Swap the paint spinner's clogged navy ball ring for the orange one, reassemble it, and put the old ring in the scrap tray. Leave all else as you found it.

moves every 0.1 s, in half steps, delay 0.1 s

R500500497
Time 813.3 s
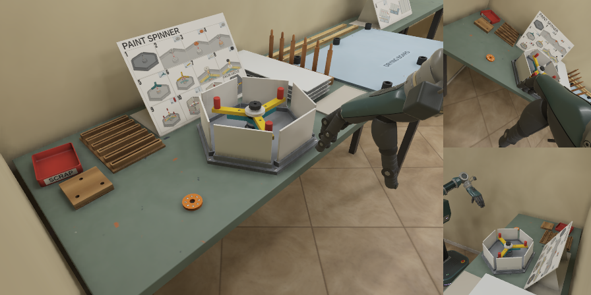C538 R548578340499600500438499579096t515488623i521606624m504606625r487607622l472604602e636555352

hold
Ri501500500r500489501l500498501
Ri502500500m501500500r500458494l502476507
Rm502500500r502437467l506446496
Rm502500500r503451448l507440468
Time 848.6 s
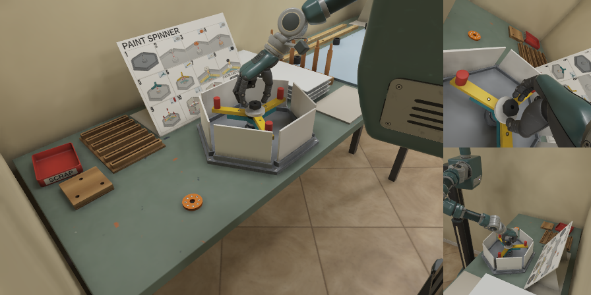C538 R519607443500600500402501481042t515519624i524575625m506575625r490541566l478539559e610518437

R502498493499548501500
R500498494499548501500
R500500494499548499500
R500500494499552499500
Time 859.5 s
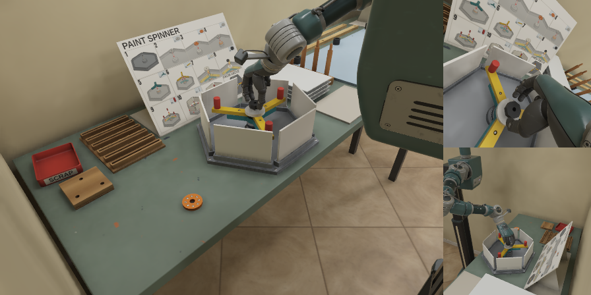C538 R519607443499600500470500595042t514519624i523575625m507575625r490540566l478539559e600525440

R500500497497610497500e412534506
R502500496497610497500
R500498497500610497500
R502500496499610496500e441530493
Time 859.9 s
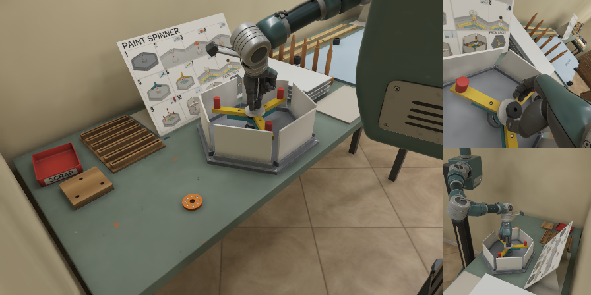C538 R518607443499600500545500589042t514519624i523575625m507575625r490540566l478539559e582532441

R502500496499582499500
R500498497499540499500
hold
R502498496500502500500
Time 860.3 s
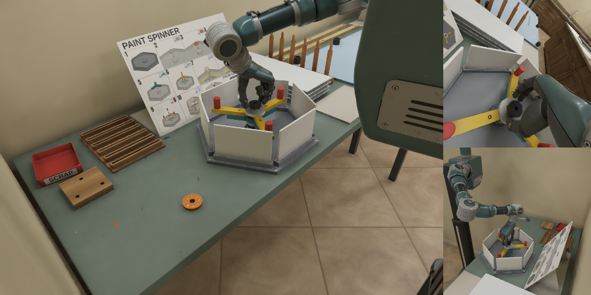C538 R519607443500600500586500551042t514519624i523575625m507575625r490540566l478539559e574537440

hold
hold
R500500497500498500500
Rt501504500i500496500m500495500
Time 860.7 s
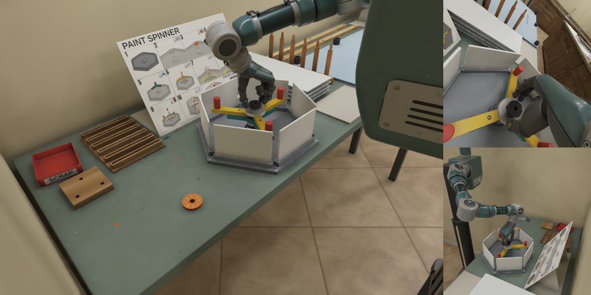C538 R519607443500600500586500550042t514519624i523575625m507575625r490540566l478539559e574537440

R501498499500496500500
Rt500504500i500496500m500495500
R500498497500496500500t500503500i500496500m500495500
R500498497500494500500t500503500i500496500m500495500
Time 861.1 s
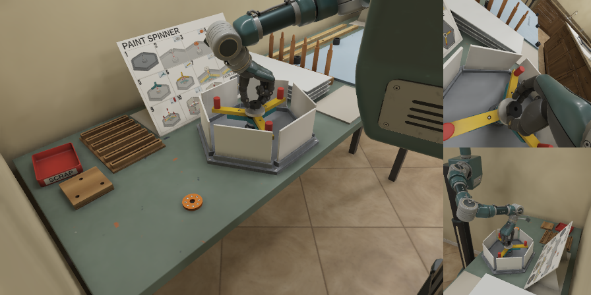C538 R519607443500600500585500552033t515522624i523571625m507570625r490540566l478539559e574537440

R500498497500490500500t500499500i500496500m499500500
R500498497501478501500i500496500
R500500497501460501500i500496500
R500500497501430501500i500496500
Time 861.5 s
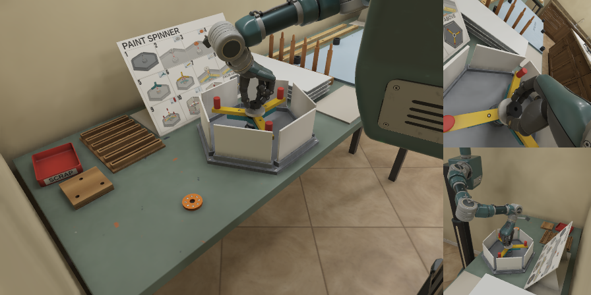C538 R519607443500600500578500562031t515522624i523566625m506569625r490540566l478539559e575537440

R502498496501404501500t500505499i500499499m501497499e554468507
R502498496501388501500t501514498i499495499m500493498r500500497l501500498
R502498496500384500500t501523494i499491497m500490496
R502496496501384501500t501526493i499489497m500489496r500500497l501500497
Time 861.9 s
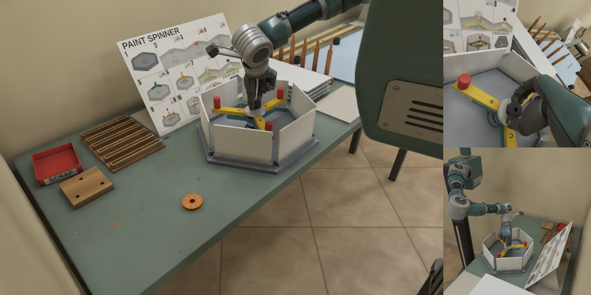C538 R518607443500600500521500598029t517523624i523565625m506568625r490540565l479539558e585531442

R503496497501386501500i499489496m500489496r500500497
R503496497501386501500t500526492i498488496m499488496r500500497l501500498
R503496500500388503500r500500497l500501498
R503496500500402503500t499525492r500500497l500500498
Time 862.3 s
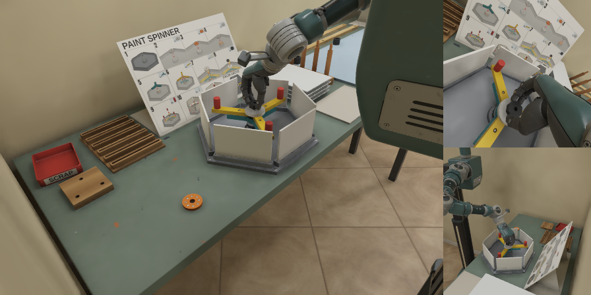C538 R518607442501600500443501582027t517524624i524565625m506568625r490540561l479539555e603524439

R503496503500418503500l500500498e540472487
R503496503501428501500r500501497l500501498
R503494506500438503500
R503496506500446503500
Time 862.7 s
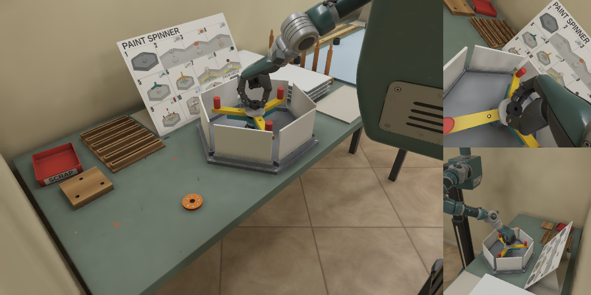C538 R519607442501600500407501537027t517525624i523565625m505568625r490541558l479540552e612518436

R501494507503452503500t498524492r500501499l500501499
R500494508501454501500
R500496508501454501500
R498496510501452501500i498486496r499501499
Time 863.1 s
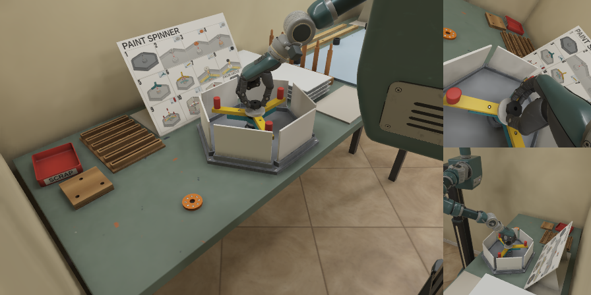C538 R519607442501600500400501502027t517525624i524566625m505568625r490542557l478541551e613517436

R497494508501450501500
R497494508501450501500
R497496508501448501500
R497496508500430500500t496523492
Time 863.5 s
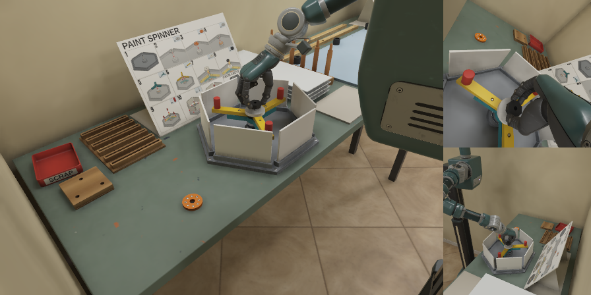C538 R519607442500600500406501466027t518525624i524566626m505568625r490542556l478541551e610518437

R496496507500406500500
R494496508499392501500
R493496507500386503500
R494496505501386501500e400518517
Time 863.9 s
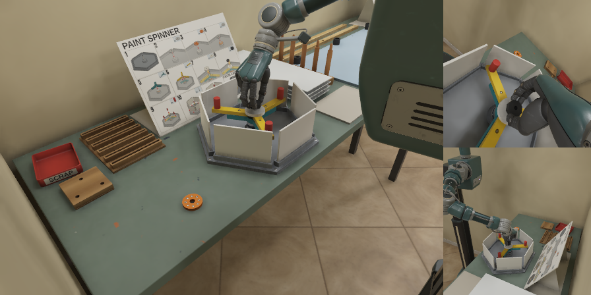C538 R520607442500600500447500415027t517526624i524567626m505568625r490542556l478541551e599522441

R493496504501386501500e395510514
R491496503500384500500t497522493i498485495m501486494
R491498503501384499500
R492498500503386500500e417498499
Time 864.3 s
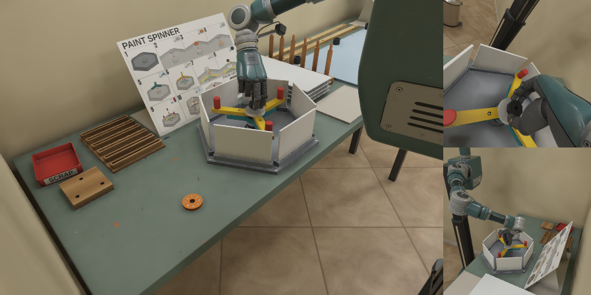C538 R520607443500600499526499404027t515526623i524566625m507569625r490542556l478541551e580525443

R493496498501386501500
R494496497501384501500t501521494e445484497
R493498496501386499500
R495498494501416499500t503522493i497487496
